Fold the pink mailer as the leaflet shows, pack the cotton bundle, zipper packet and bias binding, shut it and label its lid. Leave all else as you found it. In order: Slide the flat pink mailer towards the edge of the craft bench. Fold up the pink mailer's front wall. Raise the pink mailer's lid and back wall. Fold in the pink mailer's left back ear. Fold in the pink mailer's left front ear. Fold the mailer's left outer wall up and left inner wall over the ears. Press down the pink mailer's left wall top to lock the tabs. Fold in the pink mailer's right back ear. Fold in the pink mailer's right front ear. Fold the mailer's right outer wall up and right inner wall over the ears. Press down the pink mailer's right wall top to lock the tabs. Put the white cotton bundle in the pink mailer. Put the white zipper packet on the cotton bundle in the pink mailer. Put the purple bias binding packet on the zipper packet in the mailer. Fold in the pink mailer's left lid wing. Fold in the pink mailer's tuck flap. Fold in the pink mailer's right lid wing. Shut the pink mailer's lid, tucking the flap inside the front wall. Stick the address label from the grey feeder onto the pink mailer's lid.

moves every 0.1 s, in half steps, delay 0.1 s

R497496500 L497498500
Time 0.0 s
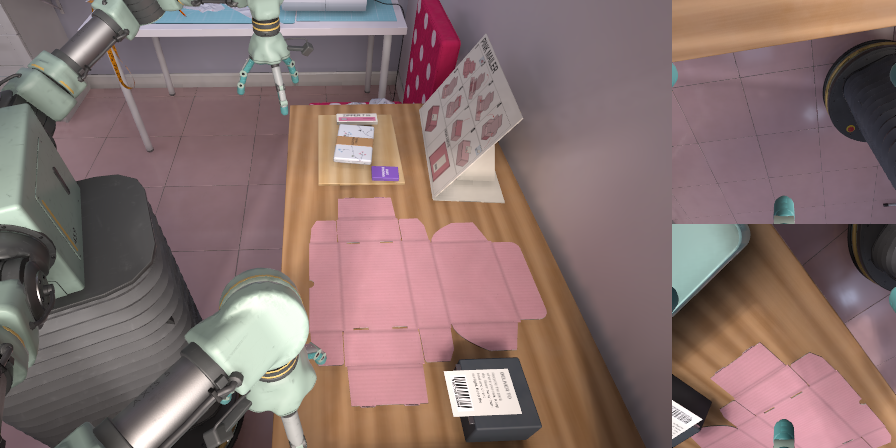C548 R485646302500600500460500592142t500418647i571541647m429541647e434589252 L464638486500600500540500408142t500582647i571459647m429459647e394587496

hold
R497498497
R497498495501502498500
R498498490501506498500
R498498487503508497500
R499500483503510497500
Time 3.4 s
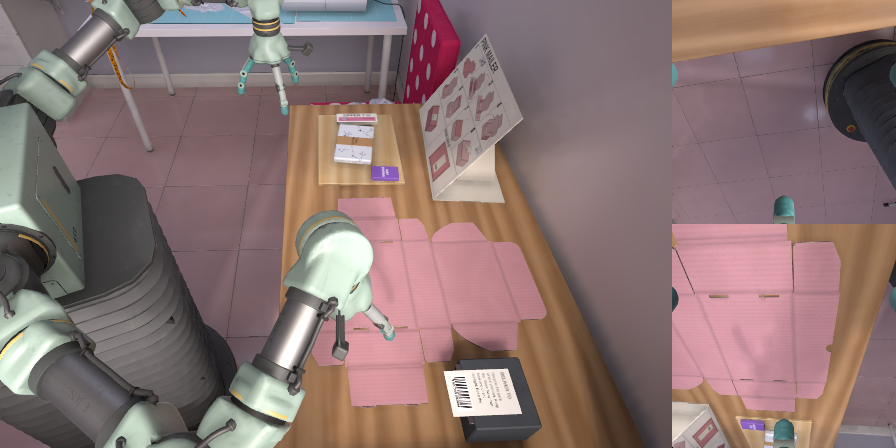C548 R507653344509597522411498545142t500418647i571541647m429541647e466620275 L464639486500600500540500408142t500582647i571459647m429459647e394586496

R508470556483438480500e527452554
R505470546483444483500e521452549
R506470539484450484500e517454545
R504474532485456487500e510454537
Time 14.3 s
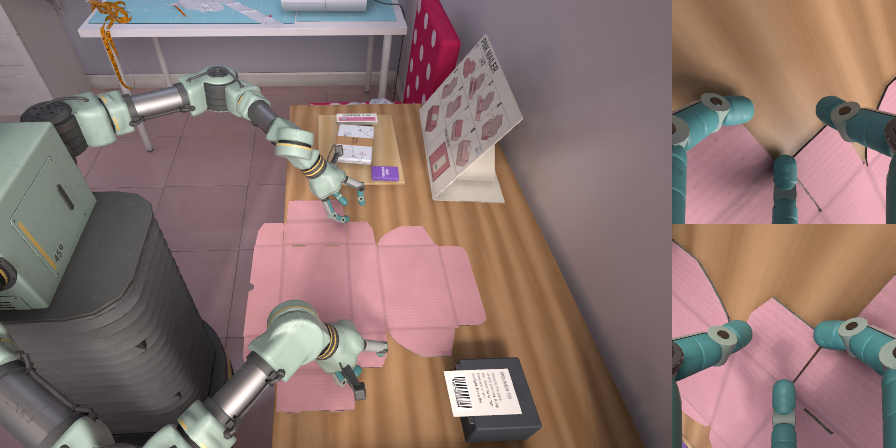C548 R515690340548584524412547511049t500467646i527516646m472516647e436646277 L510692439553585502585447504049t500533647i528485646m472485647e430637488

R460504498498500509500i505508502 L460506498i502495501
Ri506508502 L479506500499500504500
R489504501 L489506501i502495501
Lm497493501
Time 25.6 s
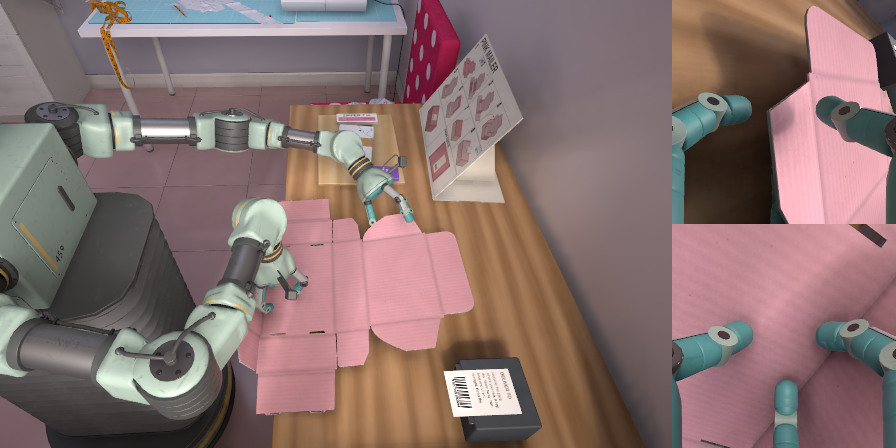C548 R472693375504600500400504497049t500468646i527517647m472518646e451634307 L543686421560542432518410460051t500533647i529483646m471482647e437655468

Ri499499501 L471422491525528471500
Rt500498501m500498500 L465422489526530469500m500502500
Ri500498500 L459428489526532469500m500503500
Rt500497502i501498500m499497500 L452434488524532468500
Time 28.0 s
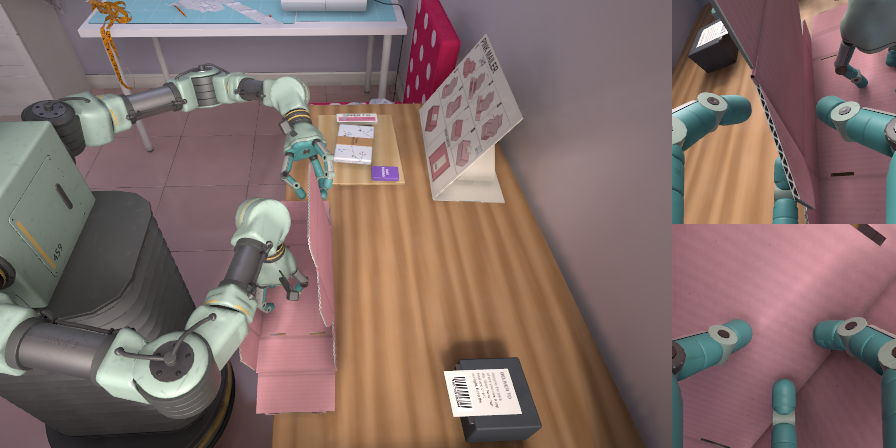C548 R472693375502600500400502497048t500467647i527515646m472516646e451635307 L494653414528542414406495467049t500533647i529483646m472485646e419644499

Ri507503503 L572500501485464540500
L572504501485464540500
Ri507504503m496500502 L571510503483464538500m499500500
L568516503483464538500
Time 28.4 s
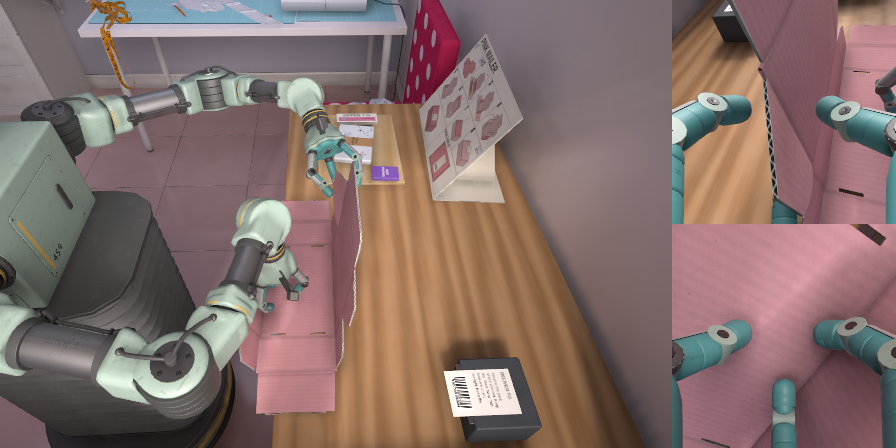C548 R472693375502600501400502497048t500467647i527515646m472516646e451635307 L508653415536542417419469450048t500533647i529483646m474485646e424642494

Ri508505503m495500502 L567522507481462539500m498499501
Rt500496501 L565524510481462539500
Ri508505502 L559530521480464536500m498499501
Ri509506502 L552532531480466533500
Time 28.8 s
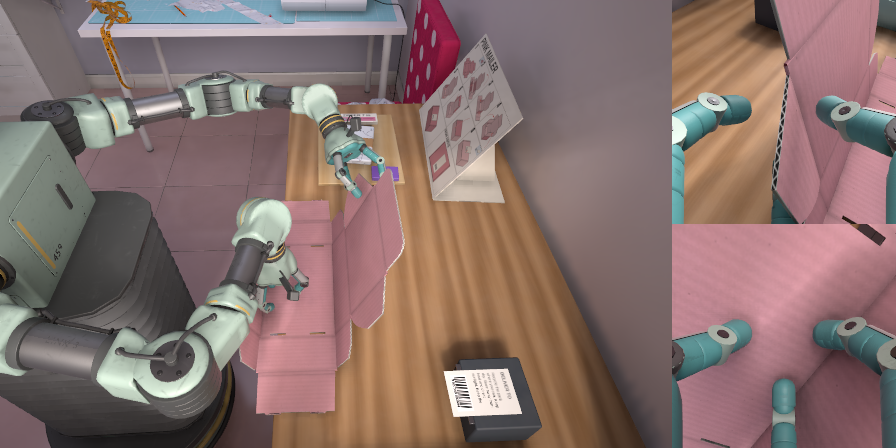C548 R472693375501600500400501497048t500467647i527515646m472516647e451635307 L520656416544542421443445439049t500533647i529483646m473484646e429642487

Rm495501501 L548534543483470530500m498500500
L541530548484474525500
Ri509507503m494501502 L533526554486478522500m499500500
Rt500497501m494501502 L523522559489482517500
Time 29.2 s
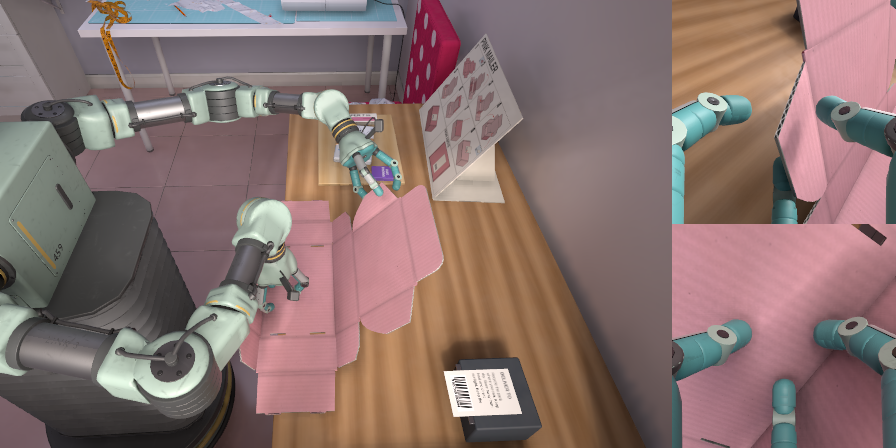C548 R472693375501600501400501497048t500467647i528515646m472516646e451635307 L530662423550542424467429438050t500533647i529483646m471484647e432644484

Ri510507503 L512512542494490510500m501500500
hold
Rm493501502
Ri510508503
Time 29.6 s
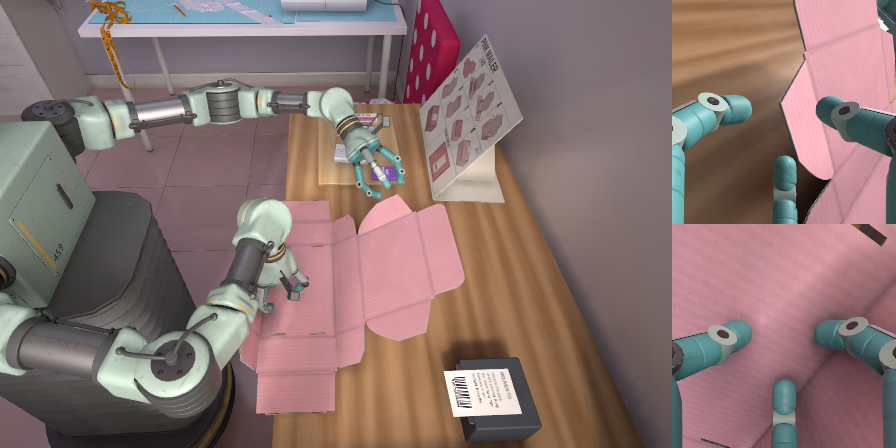C548 R472693375501600500400501497048t500467647i528515646m472516646e451635307 L533665431553542426478423440050t500533647i529483646m471484647e432645483

Rt500496500
R497520497i511508503
R497506495
R501488490
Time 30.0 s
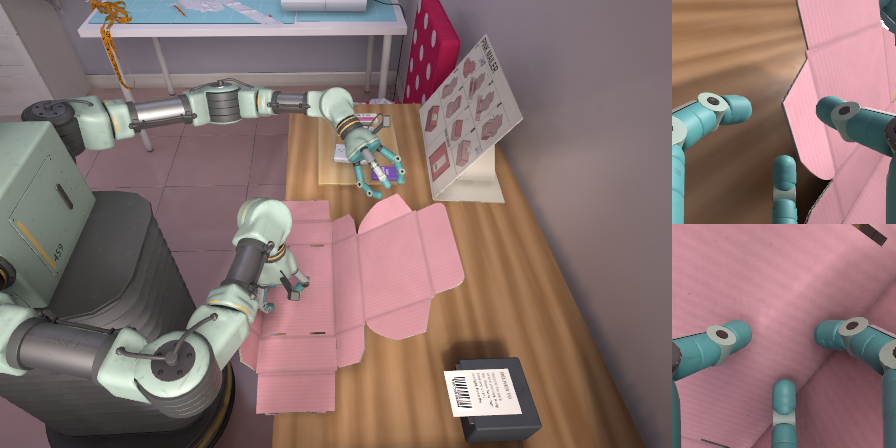C548 R472693375501600500400501497049t500467646i528516646m472516646e451635308 L533665431553542426478423440050t500533647i529483646m472484647e432645483

R511470468i511508503m493502502
R525458443500502500500t500501501i507505502m498501501
R530458415500512500500t500503500i495497499m504500499
R530470400500524500500i491494498m505499499
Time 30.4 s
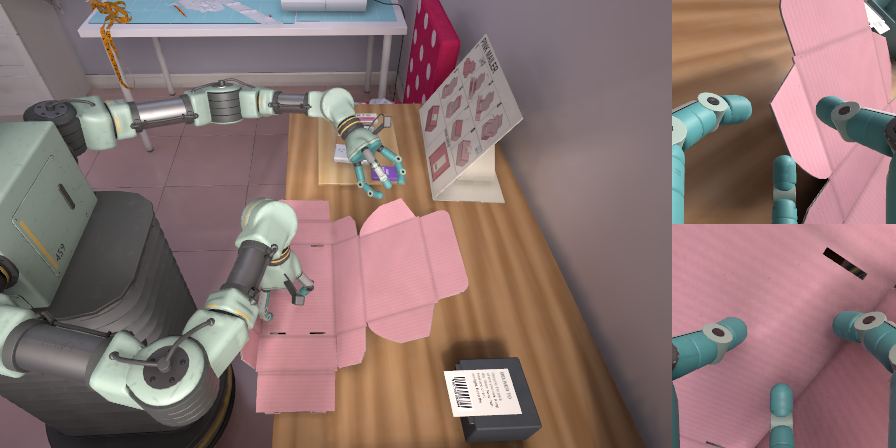C548 R475688368500600500400500498064t500464647i539524649m466517648e450632304 L533666431553543426478423440050t500533647i529483646m472484647e432645483

R526486389500536500500m505499499
R523494383500544500500t500501500i495496498
R520498383500546500500
R519500385500546500500
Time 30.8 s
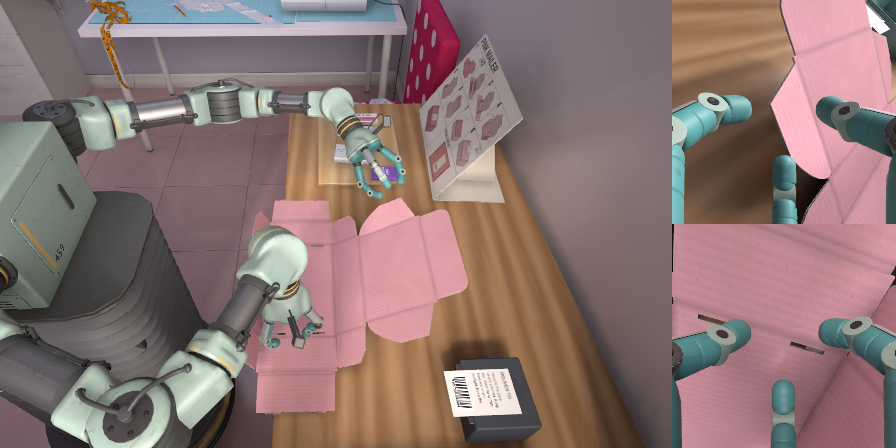C548 R480686348500600500402500521052t500466647i530517647m471516647e445629289 L533666431553543426478423440050t500533647i529483646m472484647e431645484

R516508391500542500500
R513520401500536500500
R508532431500524500500
R504540461 L497498500
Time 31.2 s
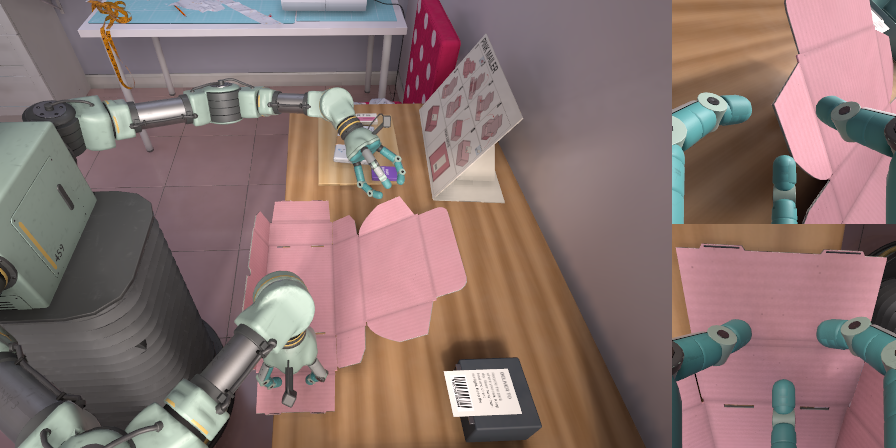C548 R484688328500600500411500545051t500467647i529517646m471516647e438631276 L533666431553543426478423440050t500533647i529483646m472484647e431645484

R500536487
R497530497
R497524500
R497532500
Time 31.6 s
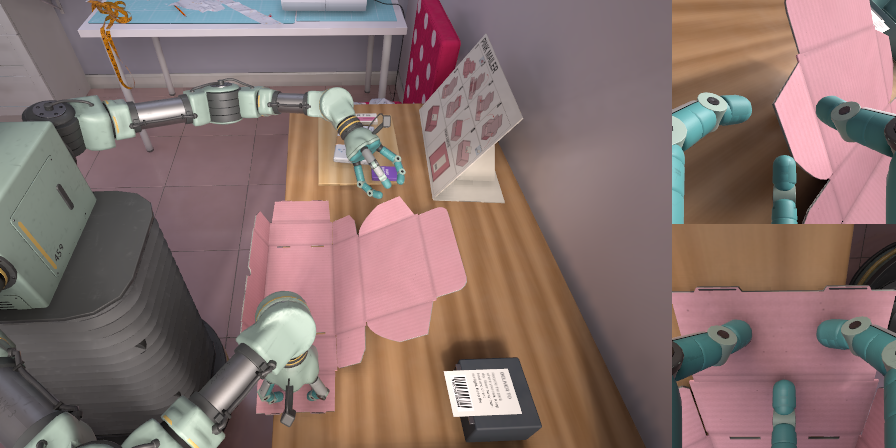C548 R484693325501600501412500548051t500467647i529517646m471517647e436634274 L533665431553542426478423440050t500533647i529483646m472484647e432645483

R497534500i499500501
hold
hold
hold
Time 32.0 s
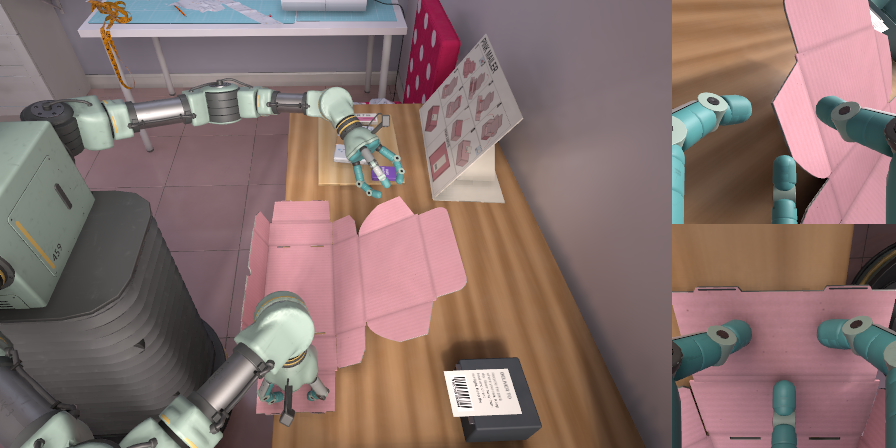C548 R484693325501600501412501548051t500467646i529517645m471517646e436635274 L532665431553542426478423440050t500533647i529483646m472484647e432645483

Ri498500502
L503502497499498502500
L515520489491490511500
Rt500501501i498500503 L525540479485480521500
L530548468482478524500
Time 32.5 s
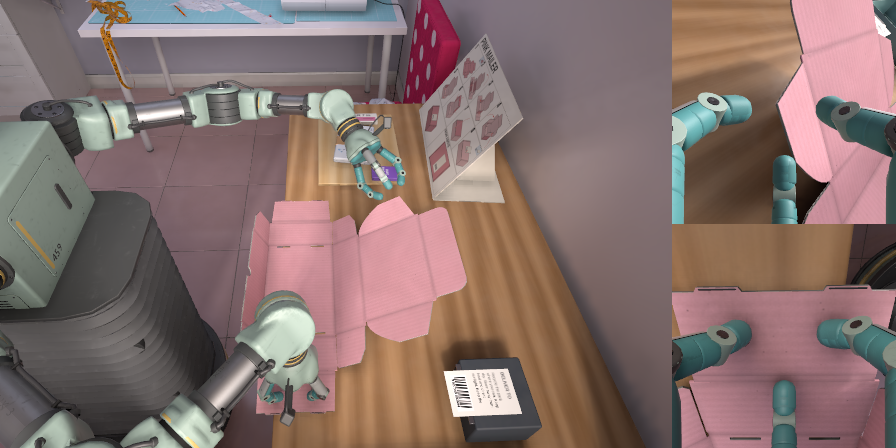C548 R484693325501600500412501548051t500467646i529517646m471517646e436635274 L534667431554542427483421442050t500533647i529483646m472484647e432645482

L525538464486480520500
Rm500499501 L511514457495492506500
L493488452505504494500
Ri498500502 L474462457514518480500
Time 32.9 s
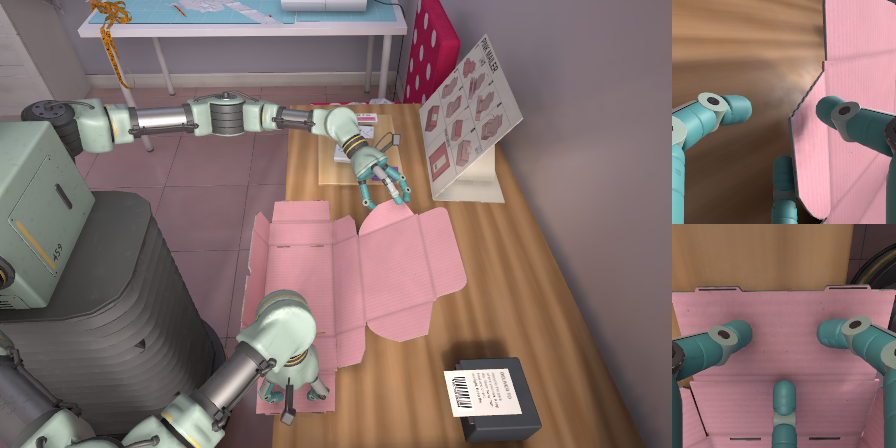C548 R484693325500600500412500548050t500467647i529517646m471517646e436634274 L538673424556542429496415447050t500533647i529483646m472484647e435649476

L459442468522526471500
L448440477525532464500
L443446483527534462500m499500500
Ri497500502 L441456487524536463500
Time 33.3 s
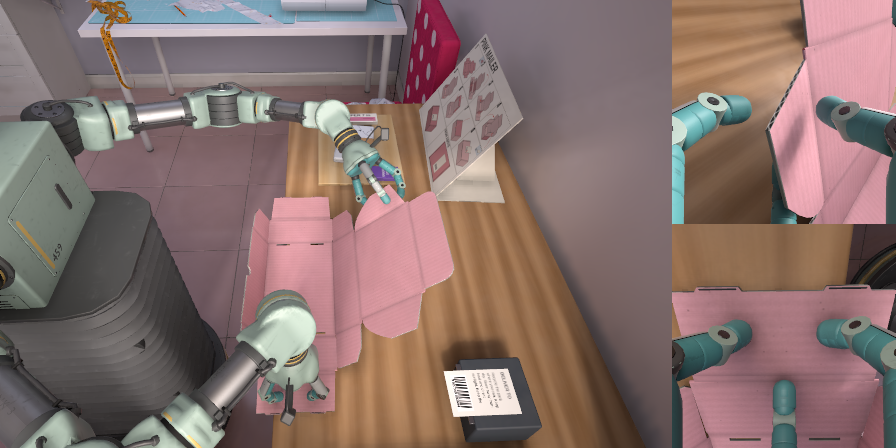C548 R484693325500600500412500548050t500467647i529517646m471517647e436634274 L530664418552542426471427438050t500533647i529483646m472483647e433646481

L439458488523536464500
Rm500498501 L438460487523536464500
L438462487523536464500
Rt500500499 L435470487521538463500m500501500
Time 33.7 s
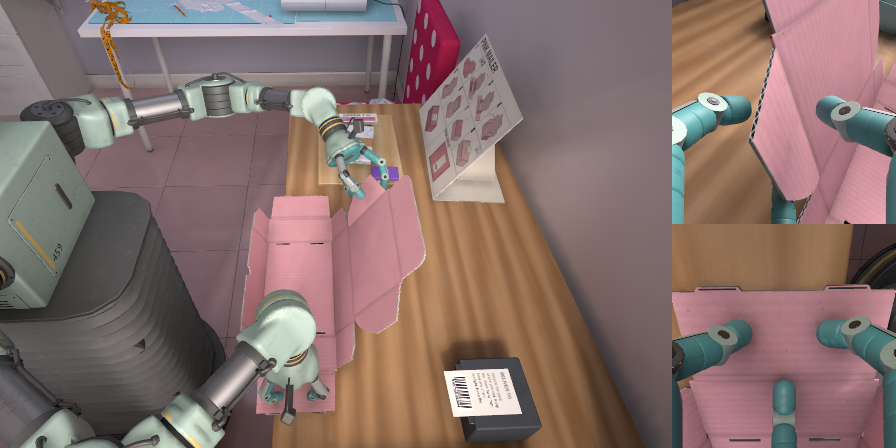C548 R484693325500600500412500548050t500467647i529517647m471517647e436634274 L518656416545542421442447439051t500533647i529483646m471483647e429643488

Ri497500502 L432478490519538461500
L428486492518538460500
Rt500501500 L427490493517536462500m500502500
L426496495517536462500
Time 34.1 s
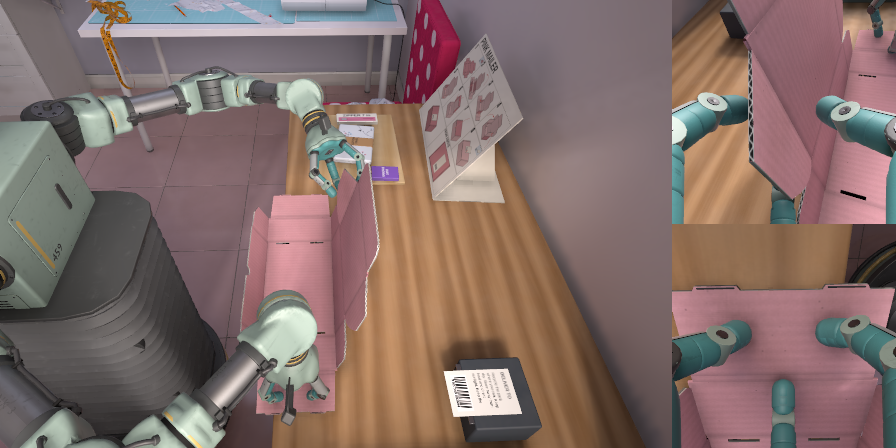C548 R484693326499600500412499548050t500467646i529516646m472516646e436635274 L505653414536542417418472450051t500533647i529483646m471482647e424643494

Rm500500501 L426502495517536462500
L420508495514536465500m500503500
Ri496502502 L417514496509536471500e466510531
R497534497t500501501m499500501 L413526497507534480500m501504499
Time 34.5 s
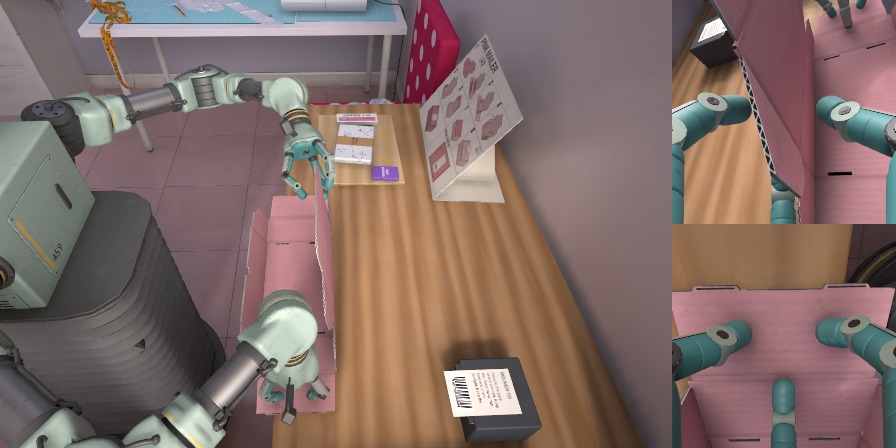C548 R484693326499600500412499548050t500467646i530516646m472516647e436635275 L493653414529542414406495466051t500533647i529483646m471482647e418645500

L412534499503532487500
L412546499502530494500
L418554498500528500500
Ri495502502 L426566498500524503500m501504499
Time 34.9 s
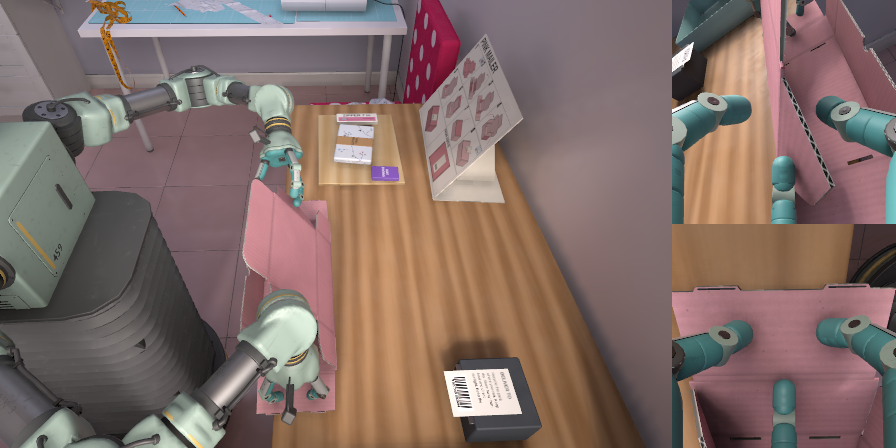C548 R484693326500600500412500547050t500468647i530516647m472517647e436635275 L474660414514542410401507488051t500533647i529483646m471483647e411648506

L437568497499520502500
Rt500499500 L459550496500512500500
L483520496m497505501
L518478494500496503500m495505502
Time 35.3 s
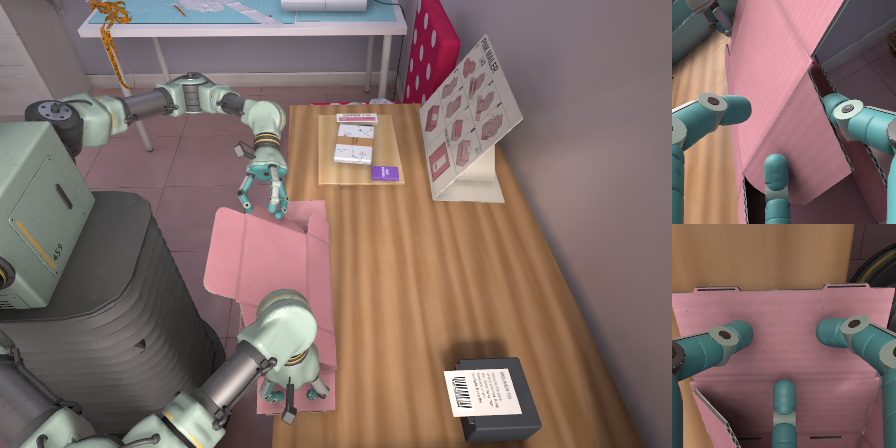C548 R484693326500600500412500547050t500468647i529516647m472517647e436635275 L464670414505542409400508499050t500536647i529483646m478480644e405654508

Ri495503501 L546446495502488504500t500496499m492508502
L570430494500480503500t500495499m493506502
L583432494500476503500m493505502
L590444495499472504500m494502501
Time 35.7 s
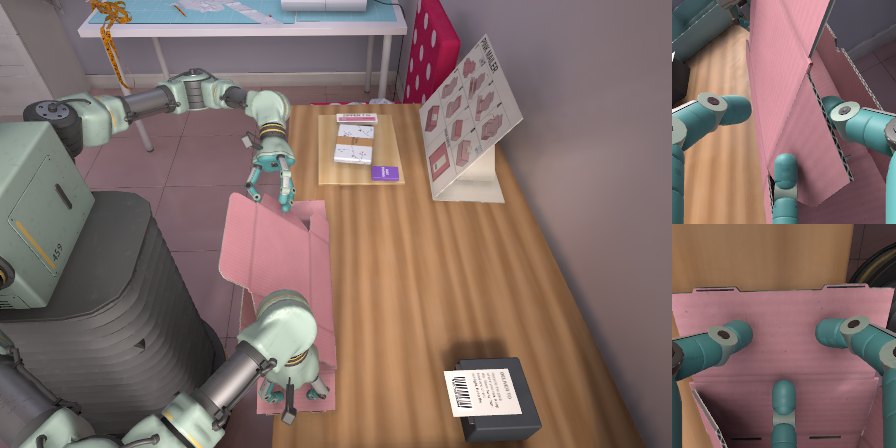C548 R484693326500600500412500547050t500468646i529516646m471517647e436635275 L472662414511542410401507490048t500532646i529483646m472487646e409650507

Ri495504502 L595452496498470509500t500501500m496501501
L592466497496466517500m497500500
L588476498492466525500e539474470
Rt500498501i494504502 L581486497490464531500t500501500e535476472
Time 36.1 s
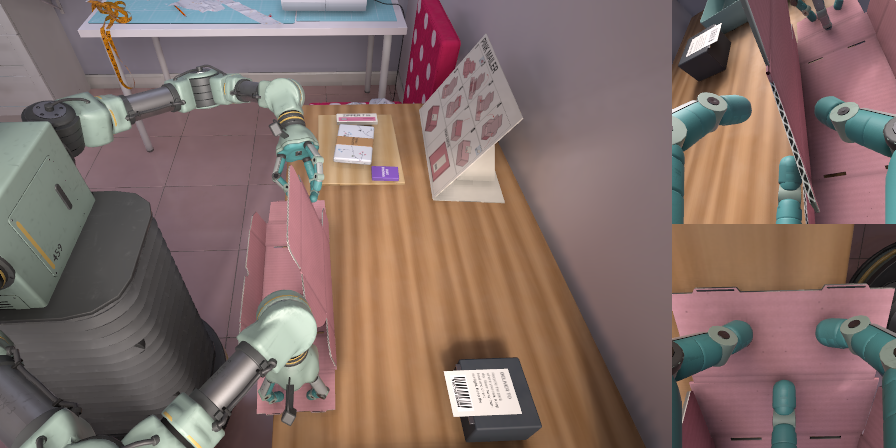C548 R484693326500600500412500547050t500468646i529516646m471517647e436635274 L490654414525542413404499472051t500532646i529483646m468487647e416646502

L575490501489464535500m500499500e533482470
L572496508486464538500m501499500
L568502518485466537500
Ri494505502 L562506532484468534500m504497499
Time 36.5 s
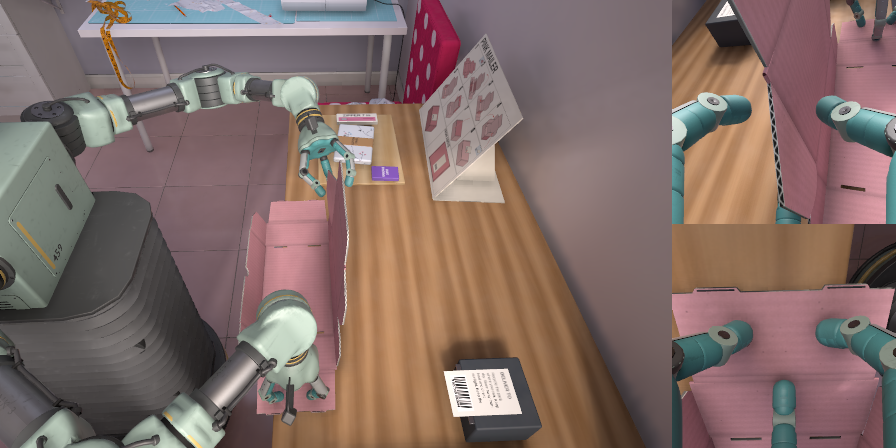C548 R484693326500600500412500547050t500468646i529516646m471517647e436635274 L504652415535542416416475452052t500533646i529483646m468486647e422642496

L553506542488472529500
L536506557490480521500
L521504565495488512500
Rt500497501 L508502549
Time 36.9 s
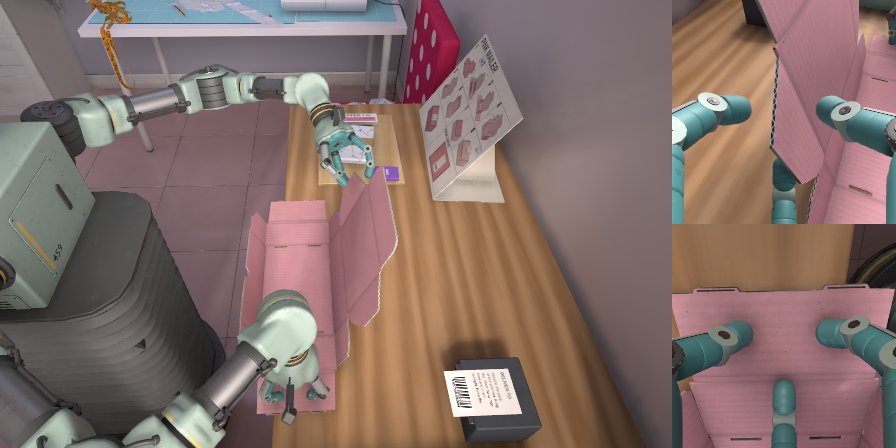C548 R484693325500600500412500547050t500468646i529516647m471517647e436635274 L513654424541542419430457443050t500533646i529483646m471483646e424642494

Ri494505501m499499501
hold
hold
hold
